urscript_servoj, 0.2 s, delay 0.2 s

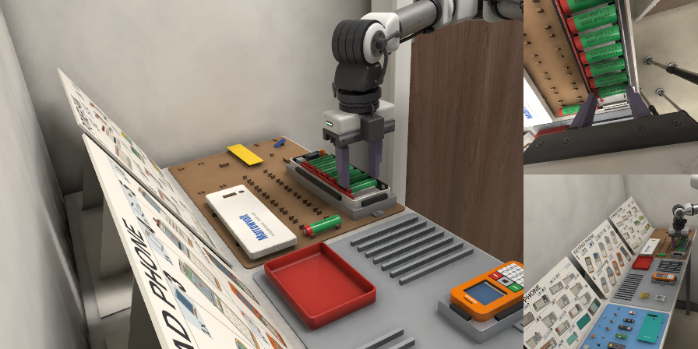R joints 96 93 -93 139 -91 86 -72, 524 -143 56, 0 0 -100, -91 -41 0, 52. Torso joints 614. Base. Camera 670 556 405, 3 -90 -43, -99 2 -10
servoj([1.6805, 1.6152, -1.6302, 2.4297, -1.5912, 1.4958, -1.2498])
rq_move(135)
set_torso([0.614])
set_base([0.000, 0.000, 0.0000])

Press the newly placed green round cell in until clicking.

servoj([1.6743, 1.5988, -1.6755, 2.4219, -1.6339, 1.4789, -1.2496])
set_base([0.000, 0.000, 0.0001])
